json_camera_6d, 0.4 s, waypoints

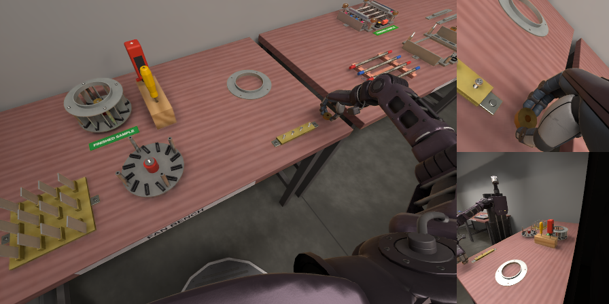R 338 -126 715, 0 55 84, -48 -73 48, 21, tips 12 22 104, 20 56 105, 6 56 104, -8 35 47, -18 35 43. Base. Head -14 57. Camera 562, 0 -55 -83
{"arm": {"position": [0.338, -0.126, 0.715], "rotation": [-0.879, 0.399, -0.262, -0.478, -0.734, 0.482], "gripper": 0.021, "thumb": [0.012, 0.022, 0.104], "index": [0.020, 0.056, 0.105], "middle": [0.006, 0.056, 0.104], "ring": [-0.008, 0.035, 0.047], "little": [-0.018, 0.035, 0.043]}, "base": [0.000, 0.000, 0.000], "head": [-0.236, 0.986]}

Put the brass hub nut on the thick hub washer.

{"arm": {"position": [0.337, -0.185, 0.626], "rotation": [-0.879, 0.399, -0.263, -0.478, -0.734, 0.483], "gripper": 0.006, "thumb": [0.013, 0.030, 0.102], "index": [0.019, 0.051, 0.104], "middle": [0.005, 0.053, 0.103], "ring": [-0.008, 0.035, 0.047], "little": [-0.018, 0.035, 0.043]}, "base": [0.000, 0.000, 0.000], "head": [-0.236, 0.986]}
